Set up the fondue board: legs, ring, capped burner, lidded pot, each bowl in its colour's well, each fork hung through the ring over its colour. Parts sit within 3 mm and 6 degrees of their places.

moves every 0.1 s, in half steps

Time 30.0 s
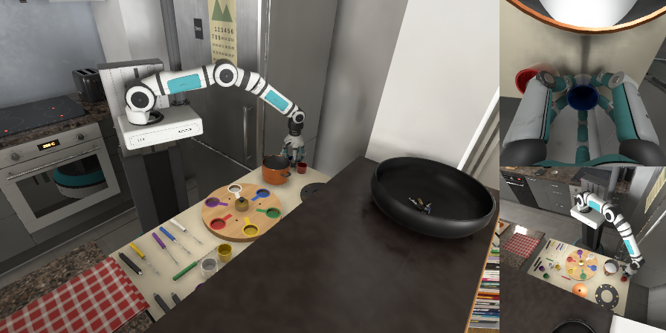C533 R558693560501600500500500600050t500467647i532490648m519527648r480527647l469490647e473575540

Rt500519491i474508486m483477486r516478487l524508487
Rt500525487i466511480m479471479r520472480l532511481
R497496500
R497482500i468511481
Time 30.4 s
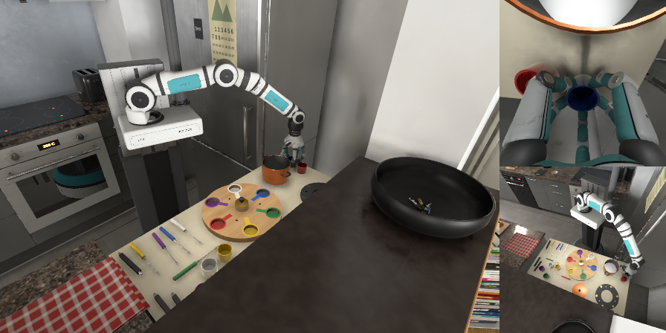C533 R557693560501600500500500600046t500469646i530490646m518525646r482526646l470490646e473575540

R500460497
R503432488500502500500
R508412474500504500500
R512404449500510500500
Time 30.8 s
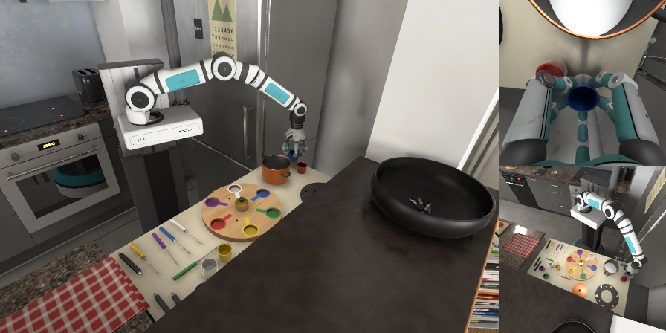C533 R559680557501600500502500600046t500469646i530490646m518525646r482526646l470490646e471567538

R511408424501514502500
R499426404501518502500
R480446393500520500500
R461466390500520500500
